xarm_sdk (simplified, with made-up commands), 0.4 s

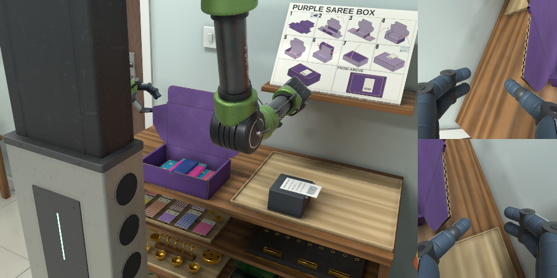R 593 -117 216, 66 56 -50, 72 -27 65, 45, tips 0 -31 145, 12 31 146, -12 30 146. L 588 304 217, 67 -55 -50, -71 -28 -64, 45, tips 0 32 146, 12 -30 147, -12 -31 147. Base. Camera -617 -543 715, 82 41 -41, 46 -89 3
right.set_servo_cartesian([593.0, -117.0, 216.5, 127.7, -35.4, 106.4])
right.set_gripper_position(301)
right.move_thumb(0.0, -31.4, 145.2)
right.move_index(11.5, 30.7, 146.3)
right.move_middle(-11.5, 29.9, 146.5)
left.set_servo_cartesian([588.4, 303.6, 216.7, -128.0, -35.2, -105.3])
left.set_gripper_position(305)
left.move_thumb(0.0, 31.7, 145.6)
left.move_index(11.5, -30.4, 146.7)
left.move_middle(-11.5, -30.8, 146.8)
base.move(0.0, 0.0, 0.0)

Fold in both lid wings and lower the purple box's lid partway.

right.set_servo_cartesian([548.0, -94.1, 214.9, 128.0, -35.3, 106.4])
right.set_gripper_position(303)
right.move_thumb(0.0, -32.2, 145.4)
right.move_index(11.5, 30.6, 146.0)
right.move_middle(-11.5, 29.6, 146.2)
left.set_servo_cartesian([544.3, 278.9, 215.4, -128.0, -35.6, -105.7])
left.set_gripper_position(303)
left.move_thumb(0.0, 31.7, 145.5)
left.move_index(11.5, -30.9, 147.1)
left.move_middle(-11.5, -30.9, 146.7)
